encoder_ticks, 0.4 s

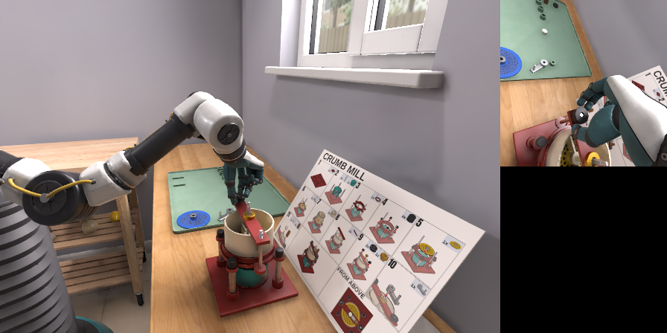R joints 53 42 72 55 -95 -33, 568 -492 190, -1 0 -100, 89 45 -1, 31, tips 15 24 124, 24 70 125, 6 70 125, -10 41 65, -22 40 58. Torso joints 308. Base. Camera 228 -966 490, 58 73 -36, 79 -62 1
2648,2530,2863,2678,969,1667,31,15,24,124,24,70,125,6,70,125,-10,41,65,-22,40,58,308,0,0,2048

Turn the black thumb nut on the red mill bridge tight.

2741,2511,2723,2707,900,1448,32,15,23,124,24,70,125,6,70,125,-10,40,65,-21,39,59,308,0,0,2048
